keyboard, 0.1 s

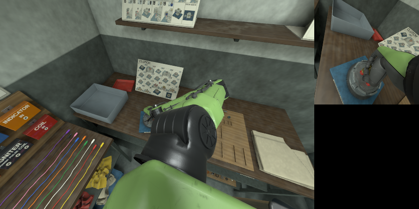R -63 670 398, -2 100 2, -55 -2 83, 0, tips 18 35 106, 19 56 109, 7 44 63, -10 42 56. Base. Head -66 52. Camera 766, 0 79 61, 100 0 0

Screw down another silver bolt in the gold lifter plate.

> e3
